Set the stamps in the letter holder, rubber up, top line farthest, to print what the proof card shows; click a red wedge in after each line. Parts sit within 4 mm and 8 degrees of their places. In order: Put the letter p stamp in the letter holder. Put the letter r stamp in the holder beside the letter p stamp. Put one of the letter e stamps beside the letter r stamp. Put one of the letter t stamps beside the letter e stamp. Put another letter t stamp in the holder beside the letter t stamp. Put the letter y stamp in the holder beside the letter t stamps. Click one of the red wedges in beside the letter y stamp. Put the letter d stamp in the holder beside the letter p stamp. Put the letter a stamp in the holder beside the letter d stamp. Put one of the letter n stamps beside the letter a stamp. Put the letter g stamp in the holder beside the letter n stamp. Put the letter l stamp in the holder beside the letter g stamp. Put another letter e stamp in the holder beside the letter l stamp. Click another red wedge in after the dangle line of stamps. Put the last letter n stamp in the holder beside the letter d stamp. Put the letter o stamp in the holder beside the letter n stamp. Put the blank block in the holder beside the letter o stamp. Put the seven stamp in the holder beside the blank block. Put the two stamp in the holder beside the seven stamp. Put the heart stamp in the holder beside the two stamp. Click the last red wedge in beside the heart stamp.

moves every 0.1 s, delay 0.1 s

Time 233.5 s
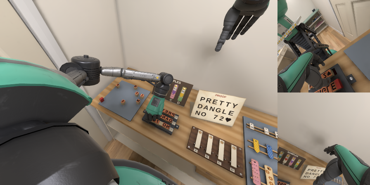C548 R572539344500600499561500580096t515488623i521606624m504606625r487607622l472604602e594508249 L515627324502600499549500587027t515483624i516426626m507456573r490460565l479461557e451556333 E537546

L474494500498479497500e458488495
L463498501498470495500t500499500
L456499502499463494500
L453501502499459493500
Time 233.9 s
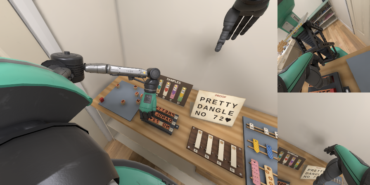C548 R572539345500600499561500580096t515488623i521606624m504606625r487607622l472604602e594508249 L502623324507600499515500599025t515481624i516426626m507457574r490460566l478461559e426549328 E537546

L453500504500458493500
L455499507501458493500
L457500509502458494500
L459500512504458494500
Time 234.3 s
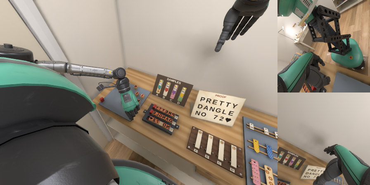C548 R572539345500600499561500580096t515488623i521606624m504606625r487607622l472604602e594508249 L486623326515599506462500592025t515481624i516426626m507457574r490460566l478461559e407537316 E537546

L460500514505458495500e474461460
L461500516505458496500e480470461
L463500519506458496500e484478463
L466501521507458497500e488484467
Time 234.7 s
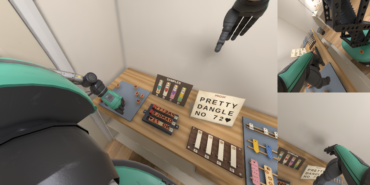C548 R572539345500600499561500580096t515488623i521606624m504606625r487607622l472604602e594508249 L468623333513597522415500552025t515481624i516426626m507457574r490460566l478461559e394521299 E537546

L468500523507459498500e491489472
L469500525507459500500e495493481
L470500528507458501500
L472500531507458502500
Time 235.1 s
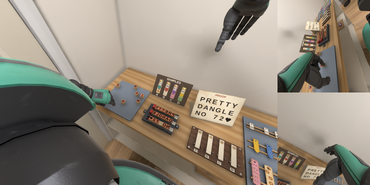C548 R572539345500600499561500580096t515488623i521606624m504606625r487607622l472604602e594508249 L453623343497594535400500493025t515481624i516426626m507457574r490460566l478461559e390515287 E537546

L474501533507460503500
L479503531506464503500
L484505528504470503500
L490507520503479503500
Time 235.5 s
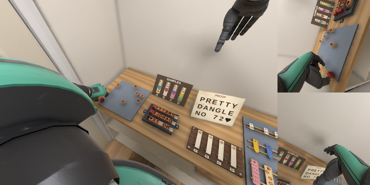C548 R572539345500600499561500580096t515488623i521606624m504606625r487607622l472604602e594508249 L440624356473590534421500438025t515481624i516426626m507457574r490460566l478461559e393514292 E537546

L495507512502488502500
L499506506
L501504502
L502502500
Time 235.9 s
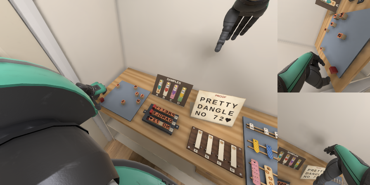C548 R572539345500600499561500580096t515488623i521606624m504606625r487607622l472604602e594508249 L436627362464588530437500423025t515481624i516426626m507457574r490460566l478461559e394517297 E537546

L502501500500500500500
hold
hold
hold
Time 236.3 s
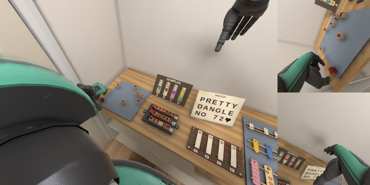C548 R572539345500600499561500580096t515488623i521606624m504606625r487607622l472604602e594508249 L437628362464588530437500423025t515481624i516426626m507457574r490460566l478461559e394518298 E537546

L500504500t500496500i500505500
L500508499501501500500
L500510499t500496500i500505500
L501511500500501500500t500496500i500505500
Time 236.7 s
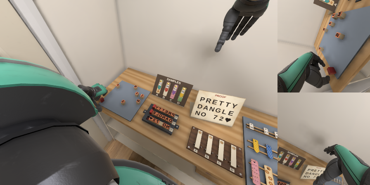C548 R572539345500600499561500580096t515488623i521606624m504606625r487607622l472604602e594508249 L437630362464588531436500423020t515478624i516430626m507457574r490460566l478461559e395519299 E537546

L501510500i500505500
L500507499t500496500i500505500
L500504499t500496500i500505500
L500503500t500496500i500506500
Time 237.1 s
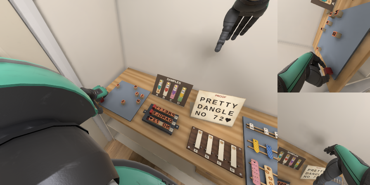C548 R572539345500600499561500580096t515488623i521606624m504606625r487607622l472604602e594508249 L437634362464588531435500424013t515474624i516436626m507457574r490460566l478461559e395522301 E537546

Lt500498500i500504499
Lt501490497i502511496m500500498r500499498l501500499
Lt502481494i503518493m500500497r500500497l501500497
L499499500t502478493i503519492m500500497r500500497
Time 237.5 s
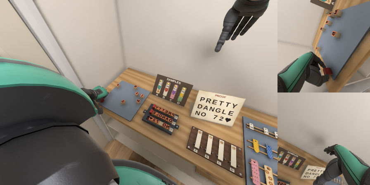C548 R572539345500600499561500580096t515488623i521606624m504606625r487607622l472604602e594508249 L437634362464588531435500424010t515473624i516439625m507456573r490460565l479461558e395523301 E537546

L500497500t502478493i503520492m500500497r500500497l501500497
L500493500m500500497r500500497
L500486499m500500497r500500497l500500498
L501481499m500500497r500500497l500500498
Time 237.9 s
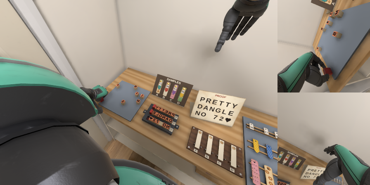C548 R572539345500600499561500580096t515488623i521606624m504606625r487607622l472604602e594508249 L437632362464588531435500424009t515472624i515439625m507456569r490460561l479461555e395522301 E537546

L503479499
L507481497m500500497r500499498l500499498
L519487492499499501500
L532494487498497501500m500500497r500499498
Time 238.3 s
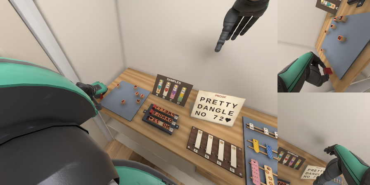C548 R572539345500600499561500580096t515488623i521606624m504606625r487607622l472604602e594508249 L439624361464588530436500423010t515472624i515439625m507456566r490460558l479460552e394517297 E537546

L547498481497497502500
L557499477497497502500m500499498r499499499l500499499
L562500474496496502500
L564500473496496503500
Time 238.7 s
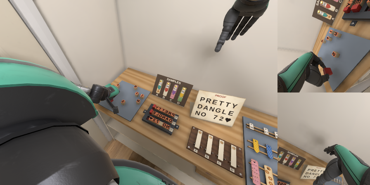C548 R572539345500600499561500580096t515488623i521606624m504606625r487607622l472604602e594508249 L460623352461588525439495421010t515472624i515439625m507455563r490459557l478459551e397523304 E537546

L565499473497496503500r500498499
L564499473497496503500
L563500474497496503500e555549532
L562501475497497502500
